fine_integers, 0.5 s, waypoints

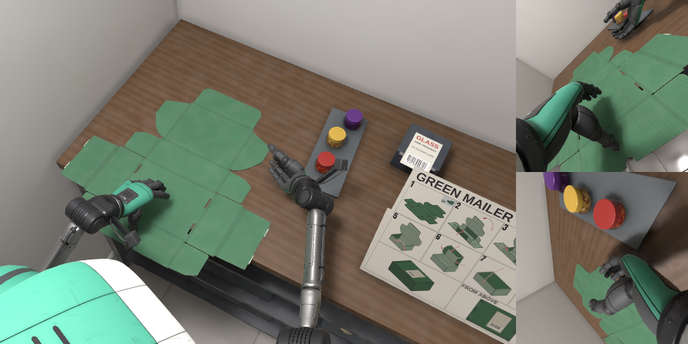R 704 43 78, 40 92 0, 41 -18 -89, 57, tips 15 11 124, 21 83 125, 4 83 126, -12 83 122, -27 86 109. L 418 247 45, 14 -3 -99, -98 15 -14, 96, tips 15 12 123, 21 -106 124, 4 -107 125, -13 -107 122, -28 -104 103. Base. Camera 39 -180 1124, 48 19 -85, 45 -89 5
70396,4300,7827,-16171,-443,-6838,5675,1526,1102,12418,2126,8305,12541,421,8251,12564,-1234,8348,12163,-2721,8560,10897,41811,24740,4521,-19830,23213,-1763,9600,1489,1182,12313,2113,-10593,12389,417,-10658,12524,-1254,-10680,12159,-2807,-10389,10250,0,0,0

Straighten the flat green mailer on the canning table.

70395,4326,7848,-16176,-462,-6838,5655,1513,1062,12459,2127,8260,12532,419,8268,12559,-1239,8372,12162,-2728,8622,10944,41548,24741,4571,-19833,23216,-1767,9600,1489,1195,12335,2099,-10511,12470,393,-10651,12527,-1247,-10587,12165,-2805,-10434,10253,-2,8,-2
